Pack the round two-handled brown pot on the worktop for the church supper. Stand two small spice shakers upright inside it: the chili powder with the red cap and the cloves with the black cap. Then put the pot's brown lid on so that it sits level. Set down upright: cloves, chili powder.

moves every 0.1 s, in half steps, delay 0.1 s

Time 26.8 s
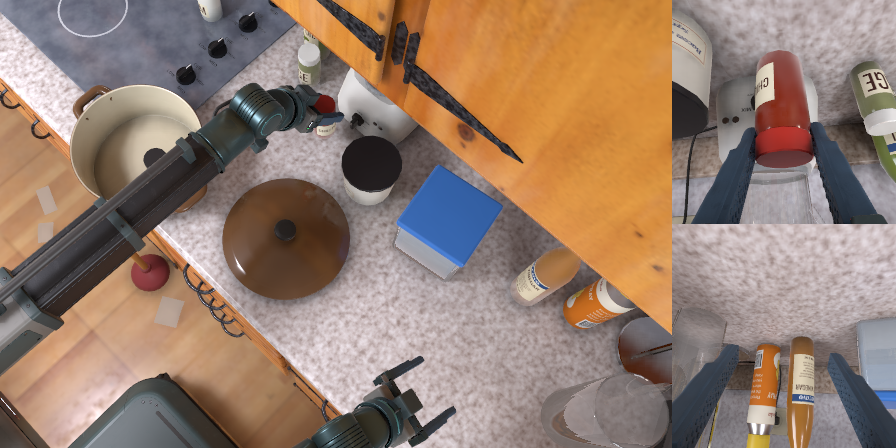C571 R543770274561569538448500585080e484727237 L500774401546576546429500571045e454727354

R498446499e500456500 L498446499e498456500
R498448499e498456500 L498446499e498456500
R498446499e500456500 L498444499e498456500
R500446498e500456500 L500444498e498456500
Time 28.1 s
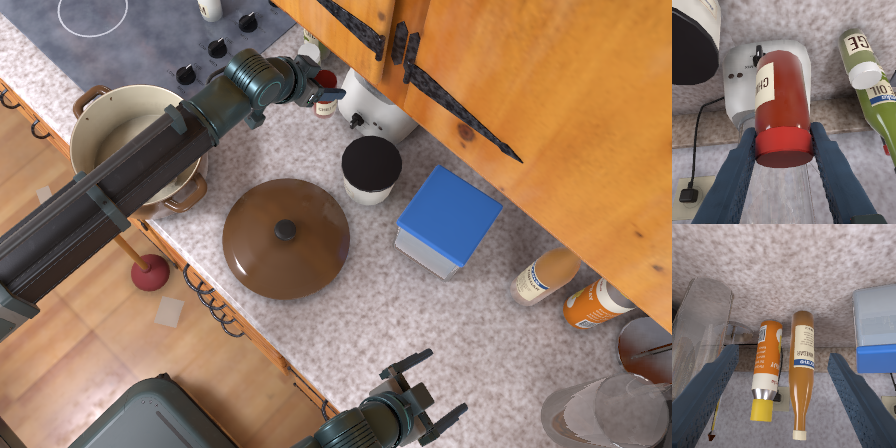C571 R543750274560571537448500585080e484706237 L500755401544578545429500571045e455706355

L443494494502484500500
L413494491500476500500
L394494490500470500500
L387494488502468500500
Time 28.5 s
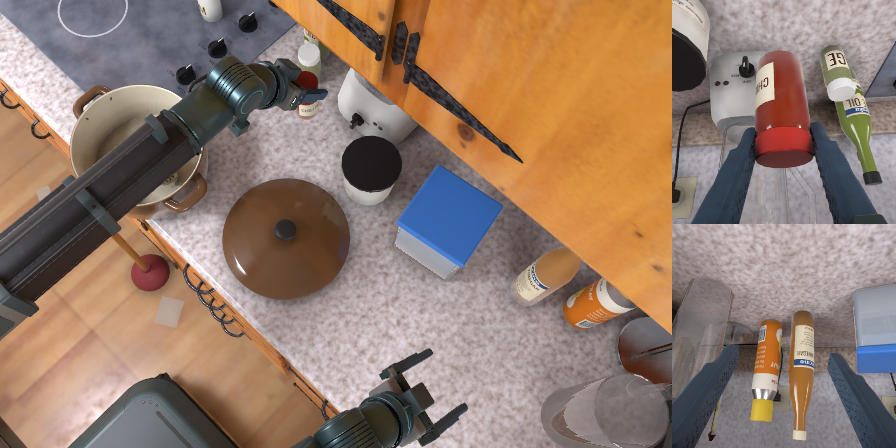C571 R543750274560571537448500585080e484706237 L489754400540577550422500563045e447706350

L385494488502468500500
L388496490502468500500
L388496490500468500500
L385496488502468501500
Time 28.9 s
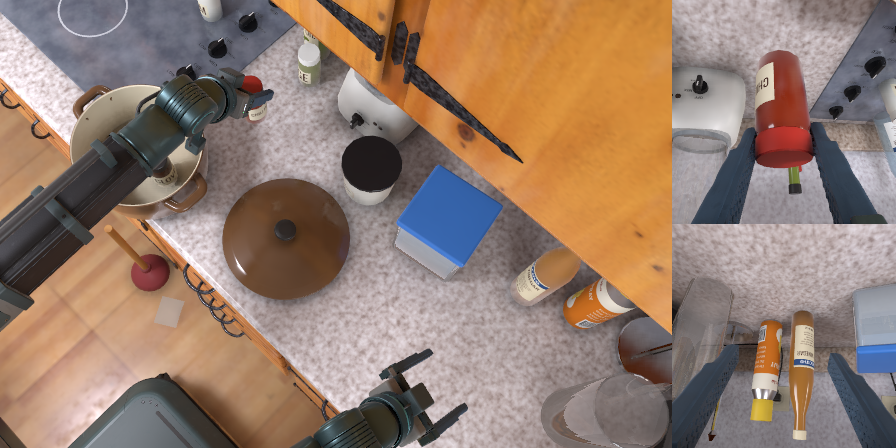C571 R543750274560571537448500585080e484706237 L465754398527576559409500542045e432706342

L387494488502468501500
L385494488502468501500
L387496486500468500500
L385496486500468500500
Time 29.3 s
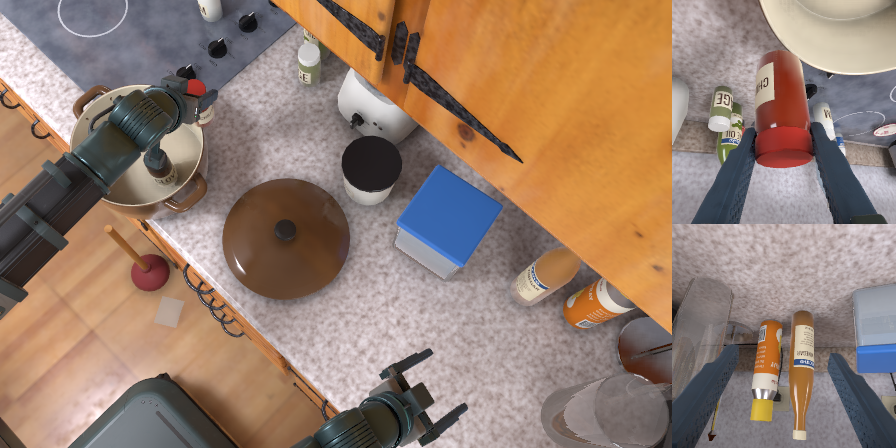C571 R543750274560571537448500585080e484706237 L440753395512576564402499520045e418706335

L389494487502470501500
L402494488502472501500
L418496488500476502500
L436496492500482500500
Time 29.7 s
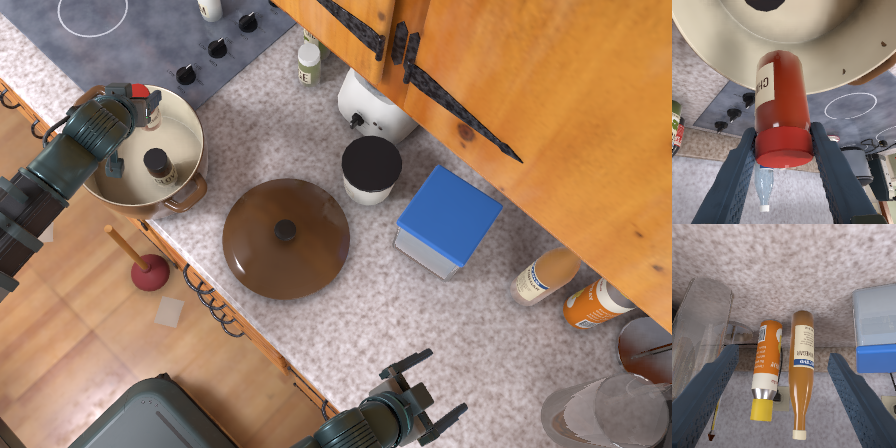C571 R543750274560571537448500585080e484706237 L417753392497575566400499497045e405706330

L455496493500486500500
L476496496
hold
L498498499
